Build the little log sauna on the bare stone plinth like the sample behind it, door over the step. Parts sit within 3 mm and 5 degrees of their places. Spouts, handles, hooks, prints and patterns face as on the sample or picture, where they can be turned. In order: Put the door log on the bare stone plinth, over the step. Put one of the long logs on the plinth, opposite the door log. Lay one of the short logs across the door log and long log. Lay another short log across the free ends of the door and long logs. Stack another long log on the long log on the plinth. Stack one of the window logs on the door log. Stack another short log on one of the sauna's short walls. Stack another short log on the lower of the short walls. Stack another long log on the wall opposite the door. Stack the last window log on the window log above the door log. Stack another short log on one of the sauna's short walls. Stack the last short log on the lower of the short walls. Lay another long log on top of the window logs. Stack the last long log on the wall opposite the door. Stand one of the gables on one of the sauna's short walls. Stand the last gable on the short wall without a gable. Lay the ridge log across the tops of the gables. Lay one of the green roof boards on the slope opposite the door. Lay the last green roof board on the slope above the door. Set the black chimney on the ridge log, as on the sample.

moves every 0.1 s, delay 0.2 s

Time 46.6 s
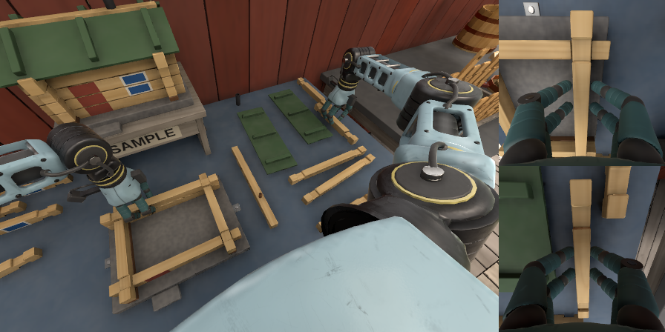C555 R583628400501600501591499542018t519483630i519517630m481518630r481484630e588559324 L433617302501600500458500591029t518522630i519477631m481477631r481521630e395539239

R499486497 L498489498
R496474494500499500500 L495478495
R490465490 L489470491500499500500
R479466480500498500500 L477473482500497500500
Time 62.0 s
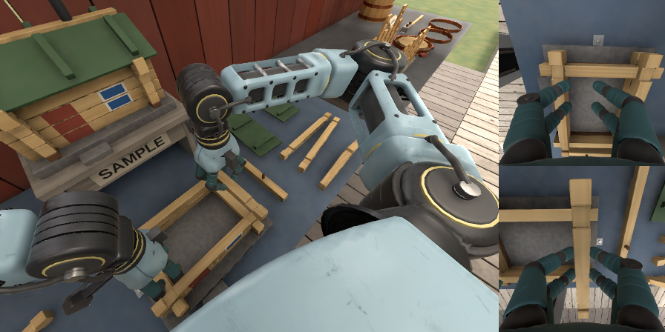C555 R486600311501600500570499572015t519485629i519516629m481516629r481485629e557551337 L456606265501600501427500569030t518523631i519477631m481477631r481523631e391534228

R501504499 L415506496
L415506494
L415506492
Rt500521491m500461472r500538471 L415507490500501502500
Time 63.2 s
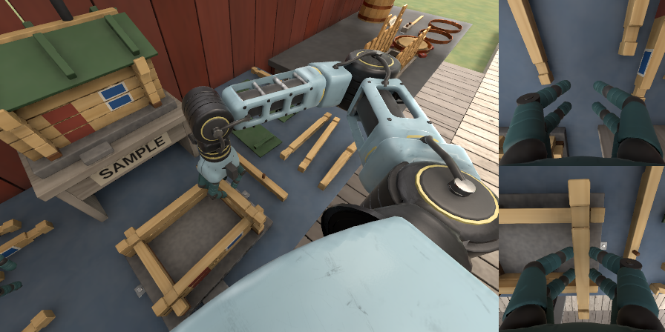C555 R486606310500600501570499572015t519484630i519515629m481516629r481485629e557553337 L376612257502600500430501571031t518524631i519477631m481476631r481524631e386547181

L421505471e496500512
L427505472
L436505475
L452509481500501502500
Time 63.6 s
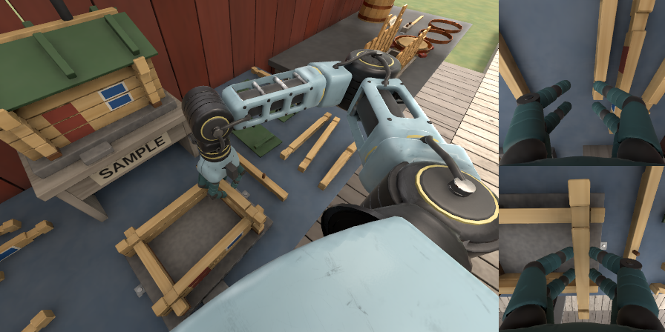C555 R486606310500600501570499572015t519484630i519515629m481516629r481485629e557553337 L350614248502600500430501572031t518524631i519477631m481476631r481524631e386547181

L468512487
L483514492
L492513496
L498509499
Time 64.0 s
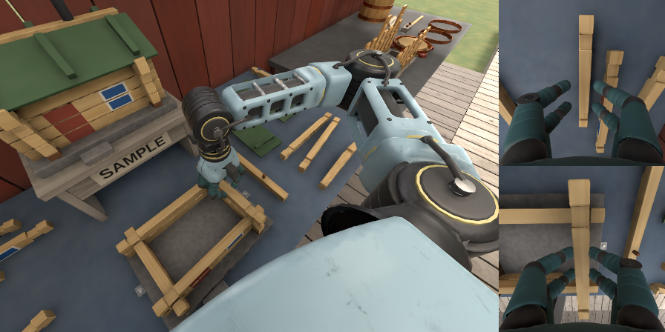C555 R486606310501600501570499572015t519484630i519515629m481516629r481485629e557553337 L333617242502600501431501572031t518524631i519477631m481476631r481524631e385548187

hold
hold
hold
hold
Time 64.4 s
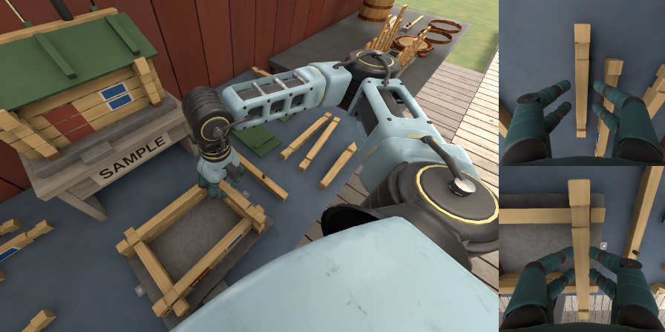C555 R486606310501600501570499572015t519484630i519515629m481516629r481485629e557553337 L331621241501600500431500572031t518524631i519477631m481476631r481524631e384549188

Rt500522490i500463474
hold
R502500500 L502498500
hold
hold
L502498500
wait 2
R502502501 L502501500
R502505501 L502504500
R502510501 L503508500
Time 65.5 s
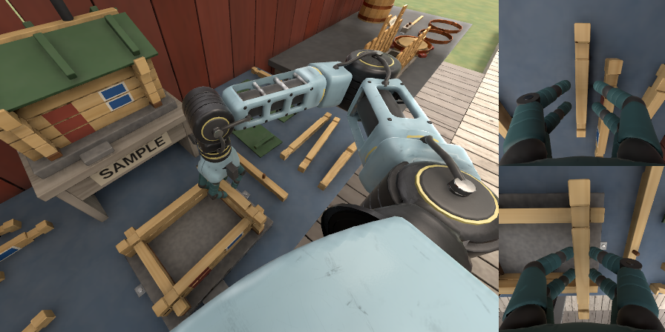C555 R486606310501600501570499572015t519484630i519515629m481516629r481485629e557553337 L331621241500600500431500572031t518524631i519477631m481476631r481524631e384549188

R501512501501501500500 L503512501
R501512500 L503515500
R501510500 L502516500
R501508500500500500500 L501513500
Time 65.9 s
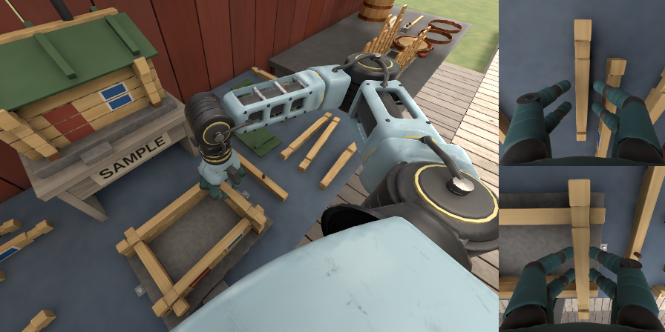C555 R486609311501600501570499571015t519484630i519515629m481516629r481485629e558554337 L332624241500600500431500572031t518524631i519477631m481476631r481524631e384549188

R502507500 L501509500
R502505499
R502504499
hold
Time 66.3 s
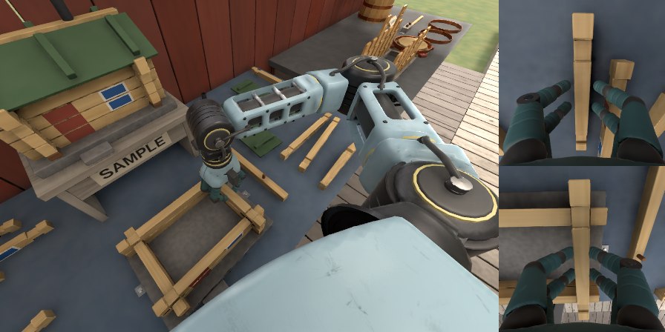C555 R486612311501600501570498571015t519484630i519515629m481516629r481485629e557556337 L332628241500600500431500572031t518524631i519477631m481476631r481524631e384551189

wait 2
R501500500
R501497500
R501495499
R501494499
R501494499500501500500
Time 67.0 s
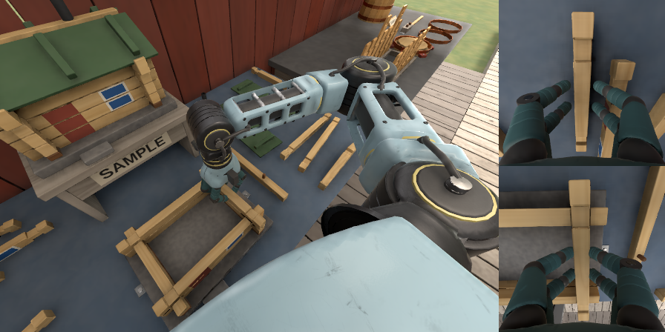C555 R486612311501600501570498571015t519484630i519515629m481516629r481485629e557556337 L332628241500600500431500572031t518524631i519477631m481476631r481524631e384551189

R501497499
hold
R501502500500501500500
R501504500
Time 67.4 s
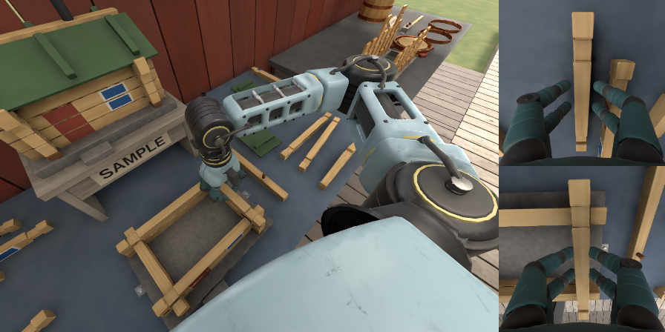C555 R486611311501600501571498571015t519484630i519515629m481516629r481485629e557555337 L332628241500600500431500572031t518524631i519477631m481476631r481524631e384551189

R501505500
R501505499
R501504499
hold
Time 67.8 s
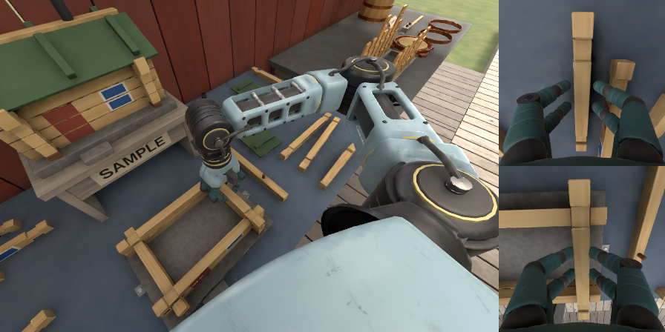C555 R486612311501600501571498570015t519484630i519515629m481516629r481485629e557556337 L332628241500600500431500572031t518524631i519477631m481476631r481524631e384551189

hold
R501501500
hold
hold
hold
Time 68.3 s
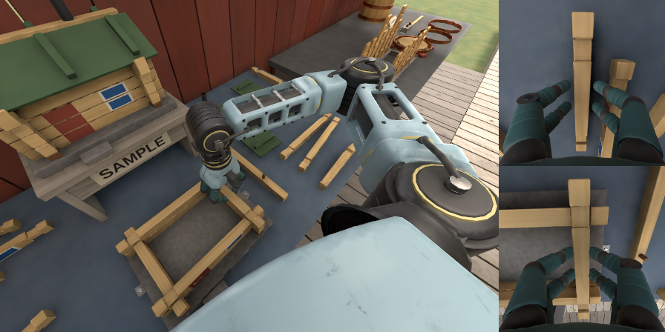C555 R486613311501600501571498570015t519484630i519515629m481516629r481485629e557556337 L332628241500600500431500572031t518524631i519477631m481476631r481524631e384551189

Rt500517493i500470483m500469482r500531481 Lt500495500i500505500m500505500r500495500
R501499500t500506498i500489496m500489496r500512495 L502500500
Rt500499500i500501500m500501500r500499500 Lt500495500m500505500
Rt500497500i500503500m500503500r500497500 Lt500495500i500505500m500505500r500495500
Lt500495500i500505500m500505500r500495500
L501499499t501500500i500502500
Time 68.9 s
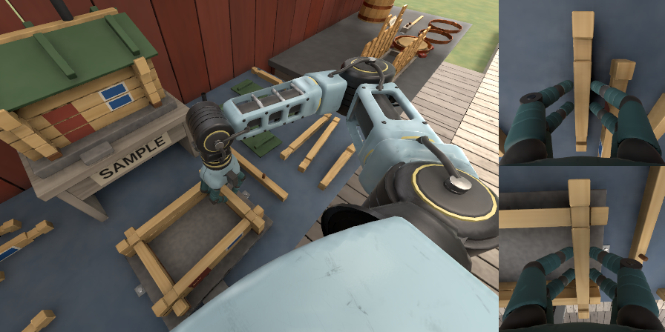C555 R486613311501600501571498570018t519483630i519517630m481517630r481484629e557556337 L332628241500600500431500572023t518519631i519481631m481480631r481520631e384551189

Lt500490495i500517493m500517493r500484493
R502499499 Lt500479489i500532482m500532482r500470483
R502495499 L501494500t500475486i500537477m500537476r500464477
R503489500 L502486500t500475487i500537476m500538475r500463476
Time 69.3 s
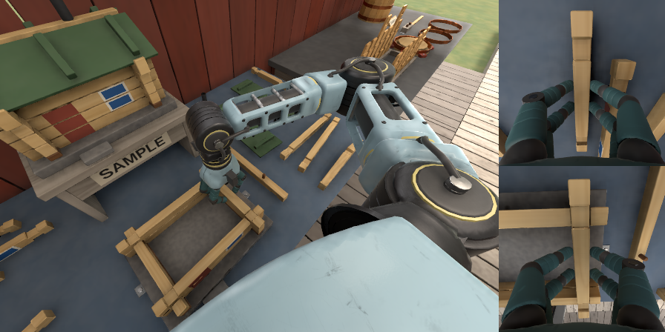C555 R486613311501600501571498570022t519481630i519519630m481519629r481481629e557556337 L332628241500600500431500572018t519517631i519483631m481483631r481517631e384551189

R506478504500502500500e505487500 L507474501499502500500t500474486i500540473m500540472r500461474
R513470509500505500500m500499500 L513465503499505500500i500541472m500541471r500461473
R526474519500511500500t500499501i500501501m500501501r500499501 L528465506500510500500t500473485i500541471
R539485529500518501500t500498501i500503501m500502501r500497501 L543471510500516500500m500541470
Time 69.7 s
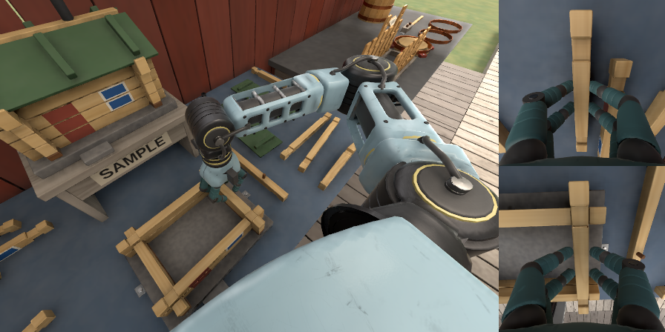C555 R487610311501600501572498570022t519481630i519519630m481519629r481481629e558555337 L332625241500600500431500573015t518515629i519484631m481484631r481515630e384550188

R553497540500524501500m500503501 L560479514500522500500
R562505547500528500500t500498500i500503501r500497501 L571484517500527500500
R567509552500530500500m500502501 L579487518500530499500
R569510553500531499500t500499500 L582488518500531499500e505498489
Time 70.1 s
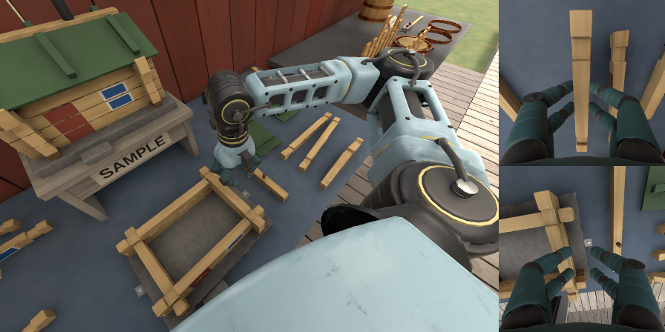C555 R496603319500600501582499557025t519479631i519520630m481521630r481480630e571552334 L343616244500600500443500582015t518515629i519484631m481484631r481515630e386548182

R571511554500532499500 L583488519500531499500e502495496
R571511554501532499500 L584488519500531499500
R571511554501532499500 L584488519500532499500
R571511554501532499500 L584489519500532498500
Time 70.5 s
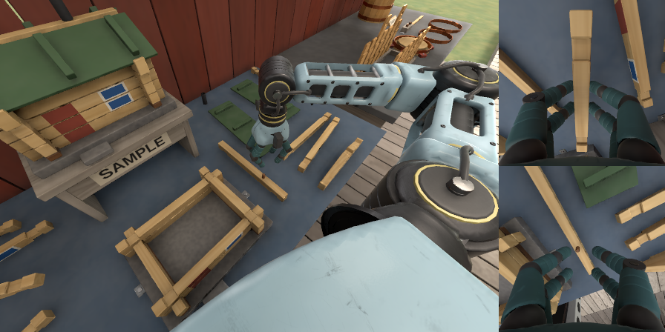C555 R517607336500600500596500527028t519478631i519522631m481523631r481478631e592552322 L367612250499600500472500596015t518515629i519484631m481484631r481515630e387548177

R571511555501532500500 L583489519500532498500
R571511555501532500500 L584489518500532498500e492486535
R571510555501532499500 L584489518500532498500e493481545
R570510553501532499500 L584489518500532499500
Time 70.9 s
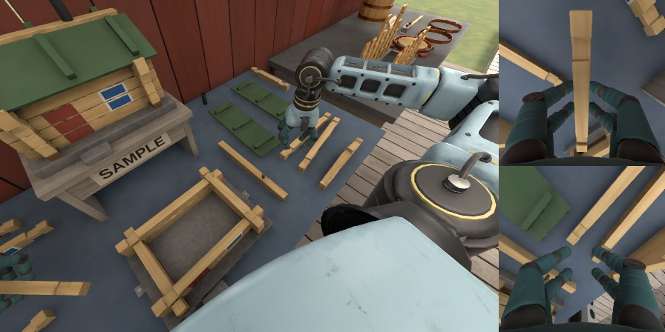C555 R539610353500600499600500492029t519478631i519522631m481523631r481478631e602550311 L393608257499600500507500600015t518515629i519484631m481484631r481515630e386546181

R566510550501530499500 L583489518499531499500
R558510544501527499500 L581489518500531499500
R545512534501521499500 L575490516500528498500t500474486r500461472
R531515524501515499500 L567493513500525498500e513482562
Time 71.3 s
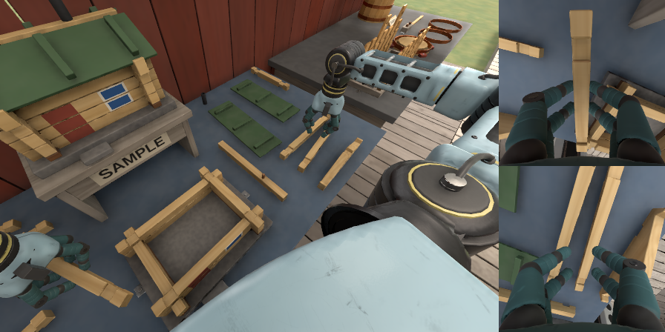C555 R561613371500600499591500458029t519478631i519522631m481523631r481478631e604550308 L419604263498600500540501591015t518515629i519484631m481484631r481515630e384540196

R517515513 L551499509500519498500e512488548
R508514505 L535507506500513498500
R503510501 L520511503500508498500
R500505499 L509512501
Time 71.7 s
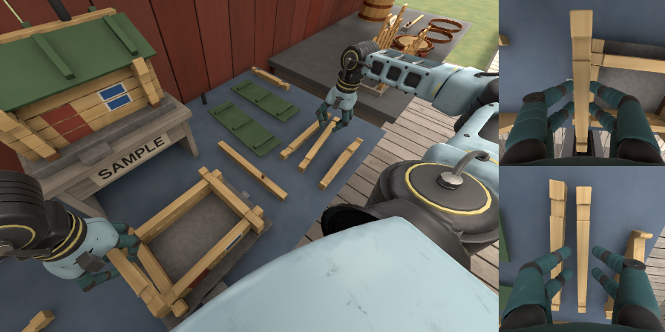C555 R572618380500600499581500441029t519478631i519522631m481523631r481478631e602551310 L441602268498600500565501576015t518515629i519484631m481484631r481515630e386534216

L504509499
L501505499
hold
hold
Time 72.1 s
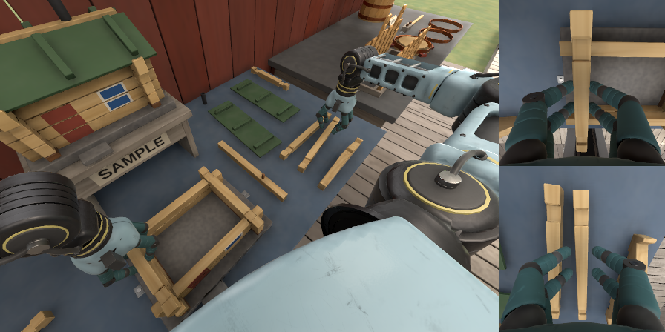C555 R573620380500600500580500441029t519478631i519522631m481523631r481478631e602551311 L446605269500600500570500572015t518515629i519484631m481484631r481515630e388534222

hold
hold
hold
R498498498 L498500498
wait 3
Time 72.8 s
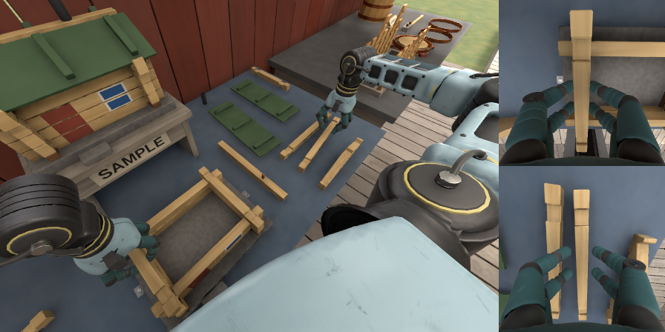C555 R573621380500600500580500441029t519478631i519522631m481523631r481478631e602551311 L446606269500600500570500572015t518515629i519484631m481484631r481515630e388535222

L500500498
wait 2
R500501499 L500503499
R500504498 L500506499499500501500
R500509498 L500510499499501501500t500475487i500541470m500541469
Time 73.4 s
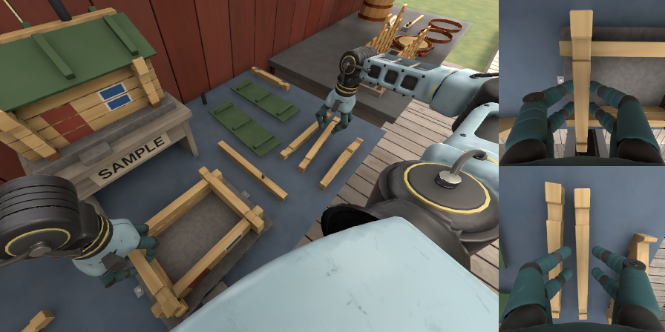C555 R573620380500600500580500441029t519478631i519522631m481523631r481478631e602551311 L445606269500600500570500572015t518515629i519484631m481484631r481515630e387535221

R500513498 L500512499499501501500
R500516498 L500511498
R500516498 L500510498
R500513498 L500508498
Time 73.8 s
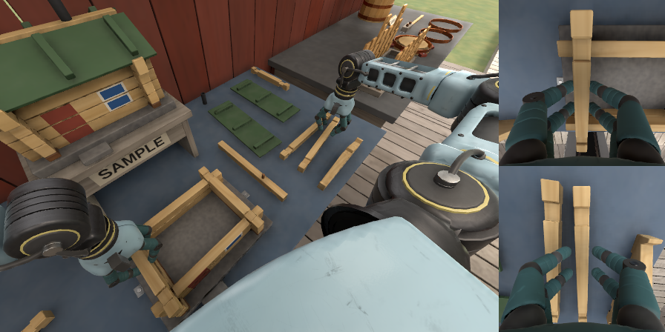C555 R573624380500600500580500441029t519478631i519522631m481523631r481478631e602551311 L446609269499600499570502571015t518515630i519484630m481484631r481515630e388536223

R500509499 L500508499
R500505499 L500506499
L500504499
hold
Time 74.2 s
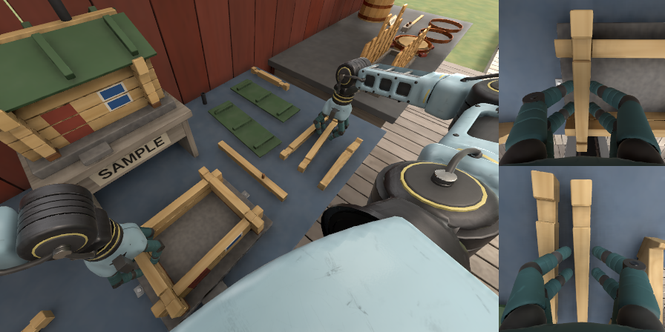C555 R573628380500600500581500441029t519478631i519522631m481523631r481478631e601552312 L446612269499600498570502571015t518515630i519484630m481484631r481515630e388537224

L501501498
hold
hold
L500500499
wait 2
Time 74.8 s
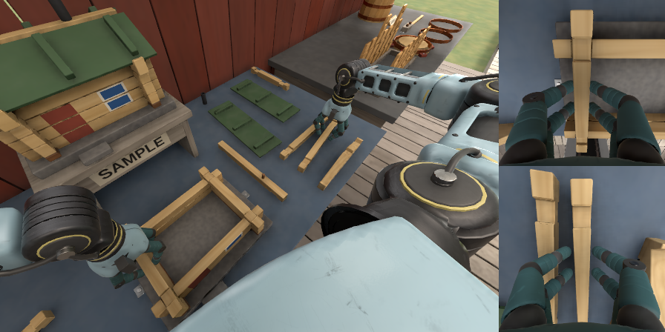C555 R573628380500600500580500441029t519478631i519522631m481523631r481478631e601552312 L446613269499600498570502571015t518515630i519484630m481484631r481515630e388538224

Rt500505500i500495500m500495500r500504500 Lt500487495i500524488m500524488r500478489
R500500499 L500499499t501500500i500500499m500501500r500501500
Ri500495500m500495500r500504500 Lt500502500i500498500m500498500r500502500
Rt500505500i500495500m500495500r500504500 Lt500504500i500496500m500496500r500504500
Rt500499500i500500499r500504500 Lt500507500i500493500m500492500r500507500
Rt500505498i500491497m500491497r500508498 Lt500508500i500492500m500491499r500507500
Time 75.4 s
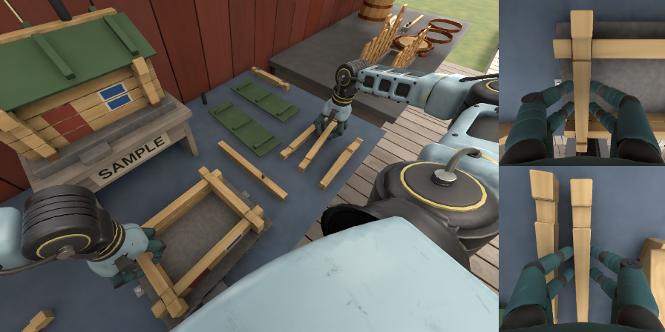C555 R573629380500600500580500441021t519482631i519518631m481519631r481481631e601552312 L446613269499600498570502571019t519517630i519482631m481482631r481518630e388538225

Rt500516493i500474488m500475488r500524489 Lt500505501i500495501m500494500
R500498499t500526486i500462476m500462476r500537477 Lm500498500
R500494499t500529484i500459472m500459471r500541472 L500496498
R499487498r500540472 L499490498r500501501
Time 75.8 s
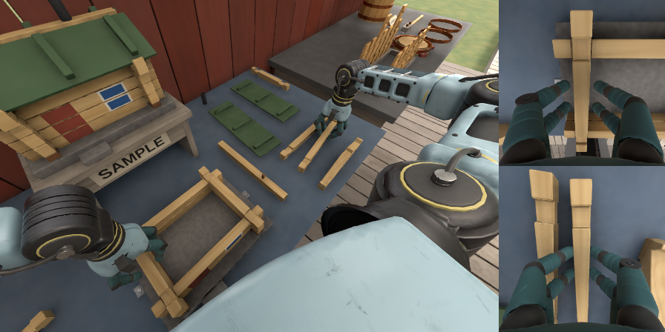C555 R573629380500600500580500441017t519483630i519516631m481516631r481483631e601552312 L446613269499600498570502571034t519525630i519475631m481474631r481524631e388538224

R497472497t500527485 L495479498500498500500
R494457495 L488470498500496500500
R484444488500501500500 L474473497500490500500
R472439481 L458483495500484500500
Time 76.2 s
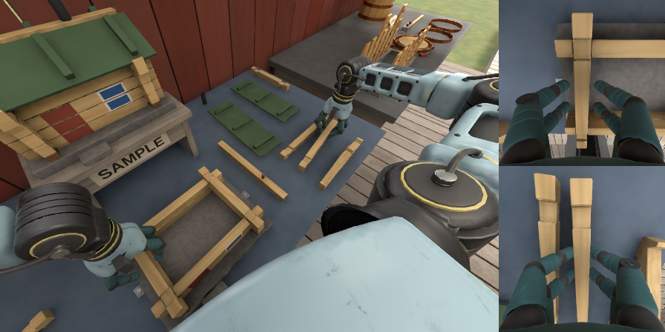C555 R573625380500600500580500441015t519484630i519516630m481516631r481484630e602551311 L445610269499600499570502571035t519525631i519474631m481475631r481526631e388537223

R457447471500502500500 L441495494500477500500
R444460464499502500500 L429503493501473501500e491509446
R435476458499502500500 L421507492501470501500
R430486455499502500500 L418509491500469501500
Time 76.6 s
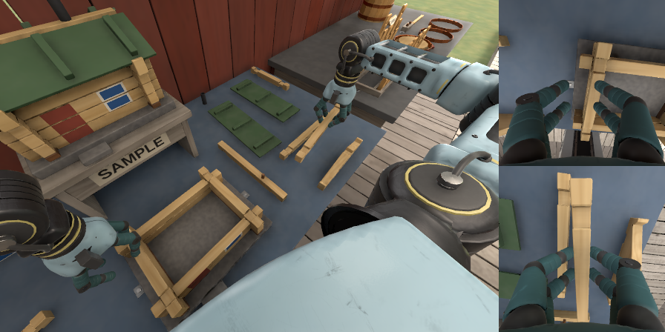C555 R565608375500600501580500440015t519484630i519516630m481516631r481484630e603549309 L434604268500600498559501581035t519525631i519475631m481475631r481526631e385536212

R428493453499502501500 L417510491500468501500
R426495452499503501500 L416511491500468501500
R426497452e474503529 L416511491500468501500e502510479
R426497452499502501500e467502533 L415511490500468502500e502505487
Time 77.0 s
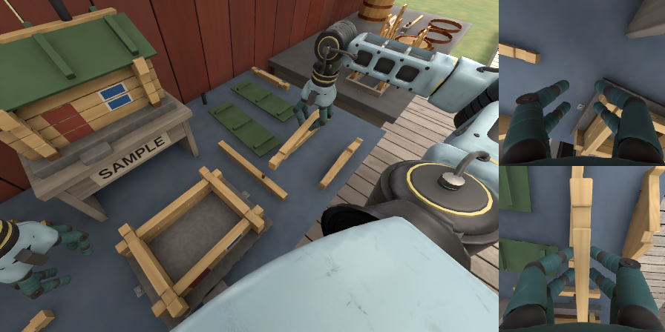C555 R545602362501600501578500438015t519484630i519516630m481516631r481484630e602550311 L410606266500600499529501596035t519525631i519475632m481475631r481526631e383541195

R426496452499502501500e460499536 L415510490500468502500e502505489
R427496452499503501500e453500539 L416510490501468502500
R427496453e445500538 L416509491501468502500
R427496452499503501500e437500536 L416509492501468502500
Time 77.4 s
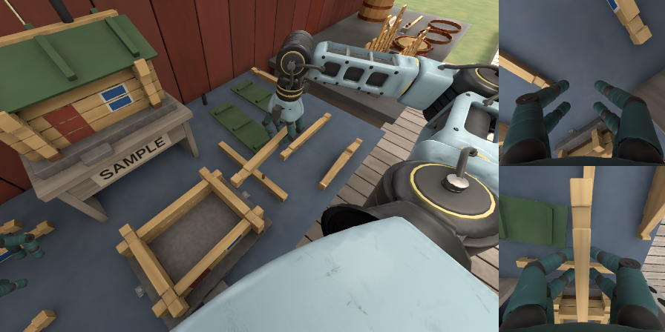C555 R521601348500600500577500436015t519484630i519516630m481516631r481484630e593551321 L383610264501600499494501600035t519525631i519475632m481475631r481526631e384544188

R427497452499502501500e430500533 L416509492500468501500
R427497452499502501500e424499527 L418509492500468501500
R427496452499502501500e421499521 L424508492500471502500
R428496453499502501500e418497513 L434508493500474502500
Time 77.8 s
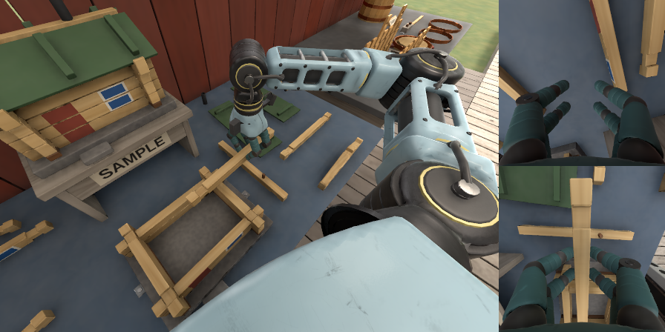C555 R498600333500600500575500433015t519485630i519516630m481516631r481484630e575550333 L357612261501600500460501592035t519525631i519475632m481475631r481526631e384544191

R433496455499502501500 L451511495500481502500
R441498460499502501500 L467514497500487502500
R456504469 L482515499500493502500
R470510479 L493513500
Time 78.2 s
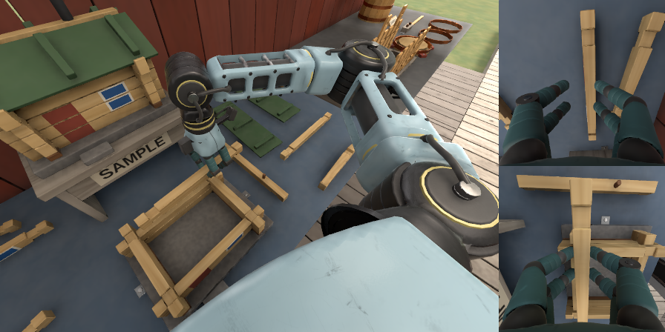C555 R476598319501600500573499432015t519485630i519516630m481516631r481484630e550549338 L335616259502600500435501576035t519525631i519475632m481475631r481526631e383546201

R484513488 L499508500
R493513494
R498509497
hold
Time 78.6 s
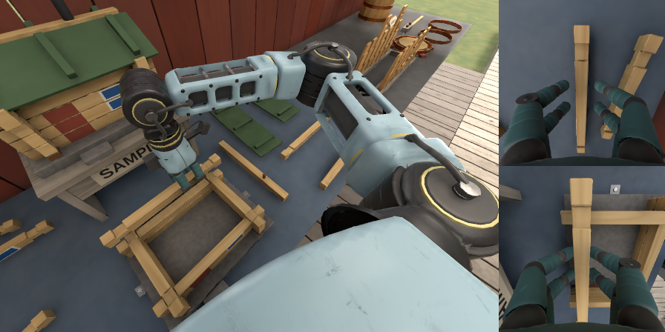C555 R464600311501600499572499431015t519485630i519516630m481516631r481484630e536550337 L330620258501600500430501572035t519525631i519475632m481475631r481526631e384548205

hold
hold
hold
hold
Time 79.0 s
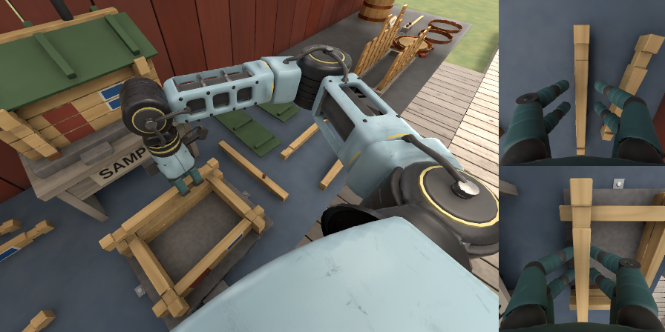C555 R463603310500600499572499431015t519485630i519516630m481516631r481484630e535551337 L330621258500600500430500572035t519525631i519475632m481475631r481526631e383549205

R502500500
R503500500 L503498500
hold
R503500500 L503498500
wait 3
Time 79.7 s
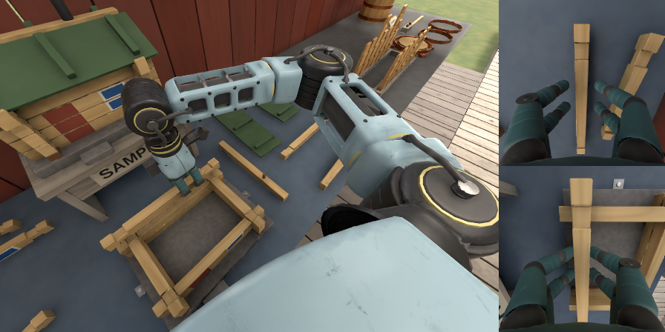C555 R463603310500600499572499431015t519485630i519516630m481516631r481484630e535551337 L330620259500600500430500572035t519525631i519475632m481475631r481526631e383548205

R502502500500501500500 L502501500
R503505501t500526486i500459471m500459470r500540471 L503504500
R503509501 L504509500
R503511501 L504513500
R503511500 L503515500501499500500
R502510500 L502516500
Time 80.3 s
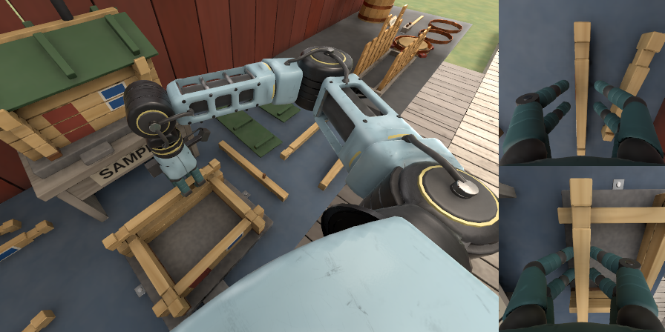C555 R464605310500600499572499430015t519484630i519516630m481516631r481484630e536552337 L331622259500600500430500572035t519525631i519475632m481475631r481526631e383549205

R502508500500500500500 L502513500
R501507500 L502509500
R501506500
L502501500
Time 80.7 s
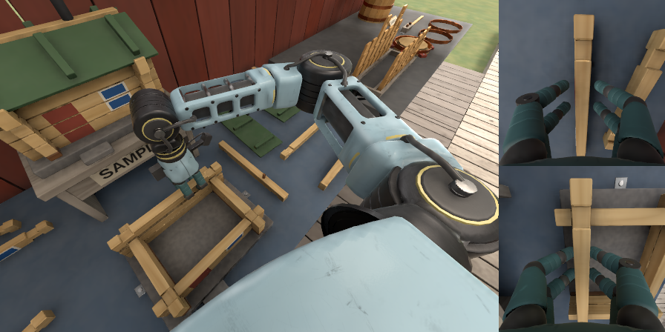C555 R464608311500600499572499430015t519484630i519516630m481516631r481484630e536554337 L331627259501600501430500571035t519525631i519475632m481475631r481526631e383551206

hold
hold
hold
Rt500514495i500477489m500476489r500523489 Lt500489500i500511499m500511500r500488499
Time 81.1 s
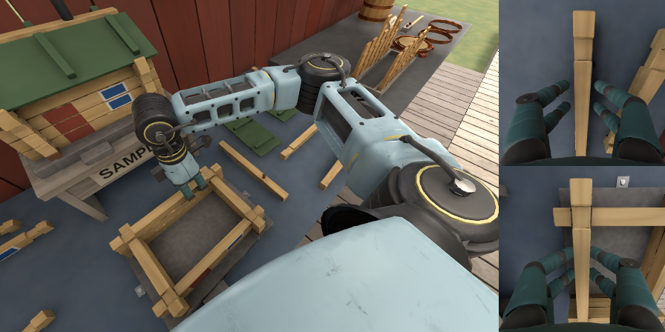C555 R464610311500600499572499430015t519484630i519516630m481516631r481485630e536554337 L331628259500600501430500571035t519525631i519475632m481475631r481526631e383552206

Rt500499500i500499500m500501500r500501500 L501500499t500493498i500512496m500511497r500488496
Rt500498500i500502500m500502500r500498500 Lt500497500i500505500m500503500r500495500
Rt500496500i500504500m500504500r500496500 Lt500496500i500504500m500504500r500496500
Rt500493500i500508500m500508500r500493500 L502499500t500491498i500511497m500512497r500488497
Rt500492501i500509500m500508500r500492500 Lt500480491i500529485m500529485r500471485
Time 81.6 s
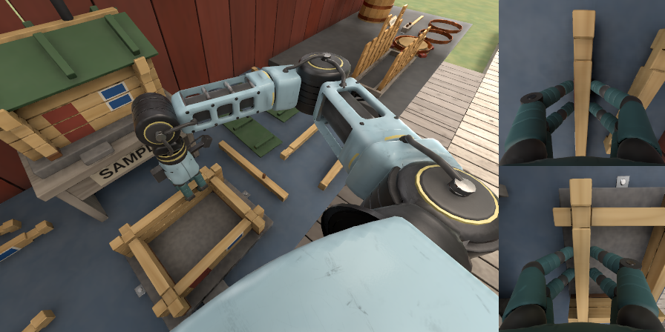C555 R464610311500600499572499430020t519482630i519518631m481518631r481482631e536554337 L331629259500600501430500571021t519519630i519482630m481481630r481518630e383552206

Rt500495501i500506500m500506500r500494500 Lt500472484i500541472m500541472r500460472
R502498499m500502500r500497500 L501498500i500540472
R502494499 L501493500i500540472
R503488500500501500500 L502486499r500462474
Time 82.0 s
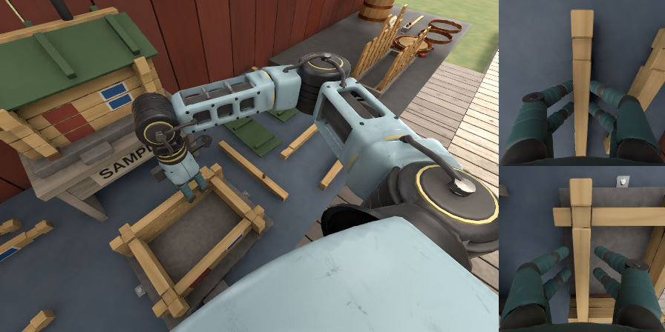C555 R464610311500600499572499430035t519475631i519526631m481526631r481475631e536554337 L331629259501600501430500571015t519515630i519484630m481484630r481515630e383552206

R506478503500503500500 L507474498500502500500t500475486m500540472
R513470507500506500500 L514464497500504500500
R527473514500511500500 L529463494500509500500
R542483522500518500500 L544467491500514500500
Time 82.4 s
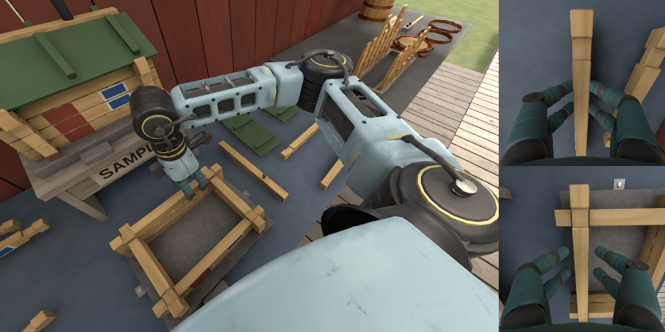C555 R465606311500600499570499429035t519474631i519526631m481526631r481475631e537553337 L332624259500600501430500572015t519515629i519484630m481484630r481515630e384550205

R558495531500525499500 L561474489500519500500
R568503536500530499500 L573478488500523500500
R574507540500532499500 L580480489500525499500
R577509541500534499500 L583480491499526499500
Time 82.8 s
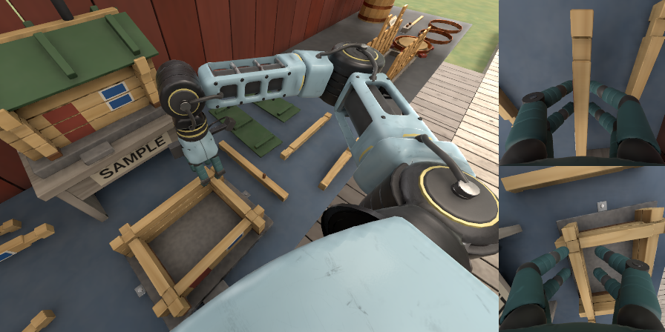C555 R478600318500600499555499416035t519474631i519526631m481525631r481475631e549551338 L345614256500600501442499582015t519515629i519484630m481484630r481515630e384546193

R578509541500534499500 L585480495499527498500
R578509541500535499500 L585481499499526498500
R578509542500535499500 L585481504500524498500
R577509542501535499500 L584481508500520498500e498491508
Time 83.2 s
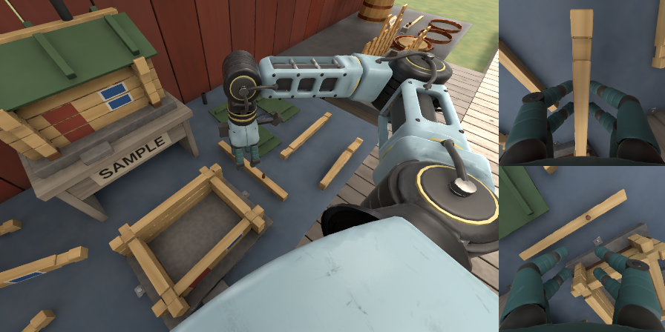C555 R501603332499600499521499402035t519474631i519526631m481525631r481475631e575552333 L371608254499600500468500595015t519515629i519484630m481484630r481515630e386547180

R578509542501534499500 L583481513500514498500e495486520
R578509542501534498500 L582481518500509498500e493480533
R578509542500534499500 L581482522e493477545
R578509542500535499500 L579482524e496473556
